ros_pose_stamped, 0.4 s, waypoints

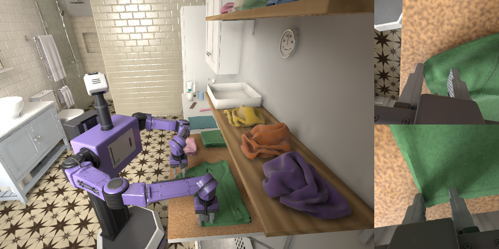R 655 -150 886, 0 0 -100, 90 44 0, 38. L 433 67 886, -1 0 -100, 90 43 0, 38. Base. Camera 808 -669 1647, -35 81 -47, 93 38 -3
right_pose: {position: {x: 0.6552, y: -0.1497, z: 0.8864}, orientation: {x: -0.531, y: -0.847, z: 0.001, w: 0.002}}
right_gripper: {position: 0.0380}
left_pose: {position: {x: 0.4325, y: 0.0669, z: 0.8865}, orientation: {x: -0.533, y: -0.846, z: 0.001, w: 0.003}}
left_gripper: {position: 0.0380}
base: {forward: 0.0000, left: 0.0000, turn_left: 0.000}

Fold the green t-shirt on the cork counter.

right_pose: {position: {x: 0.6564, y: -0.1495, z: 0.8723}, orientation: {x: -0.531, y: -0.847, z: 0.001, w: 0.001}}
left_pose: {position: {x: 0.4344, y: 0.0676, z: 0.8722}, orientation: {x: -0.533, y: -0.846, z: 0.001, w: 0.003}}
base: {forward: -0.0001, left: 0.0000, turn_left: 0.000}
